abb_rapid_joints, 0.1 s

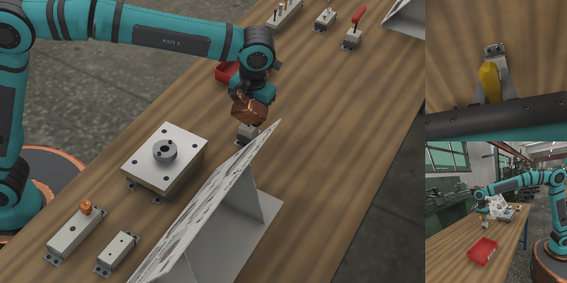R joints -54 13 88 0 79 121, 489 584 72, 0 0 -100, 92 39 0, 17. Camera 1228 -81 1041, -55 41 -73, 58 81 2
MoveAbsJ [-53.7,12.7,88.4,0.0,78.8,121.1], vmax, fine, tool0;
g_MoveTo 17.5;

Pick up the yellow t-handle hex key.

MoveAbsJ [-53.8,12.7,87.9,0.0,79.3,121.1], vmax, fine, tool0;
g_MoveTo 0.9;
